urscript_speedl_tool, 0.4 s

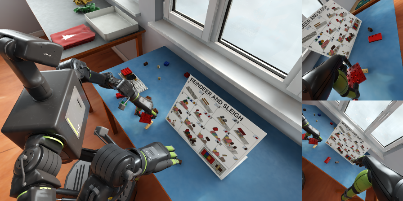R -8 539 212, 0 100 0, 78 0 62, 96, tips 15 -12 123, 21 106 124, 4 106 125, -13 107 122, -28 104 102. L -47 821 592, 0 100 -1, -97 0 24, 36, tips 15 -12 112, 15 -81 113, 6 -45 63, -11 -43 56, -22 -42 51. Base. Camera 875, -2 75 66, 100 2 0

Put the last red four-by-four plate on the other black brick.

speedl(in_tool([0.001, 0.000, 0.000, 0.00, 0.00, 0.00]), a=5) # right
rq_move(0) # right
set_thumb([0.000, 0.000, 0.000]) # right
set_index([0.000, 0.000, 0.000]) # right
set_middle([0.000, 0.000, 0.000]) # right
set_ring([0.000, 0.000, 0.000]) # right
set_little([0.000, 0.000, 0.000]) # right
speedl(in_tool([-0.199, 0.109, -0.006, 0.02, 0.01, -0.51]), a=5) # left
rq_move(201) # left
set_thumb([0.000, 0.000, 0.000]) # left
set_index([0.000, 0.000, 0.000]) # left
set_middle([0.000, 0.000, 0.000]) # left
set_ring([0.000, 0.000, 0.000]) # left
set_little([0.000, 0.000, 0.000]) # left
set_base([0.000, 0.000, 0.000])
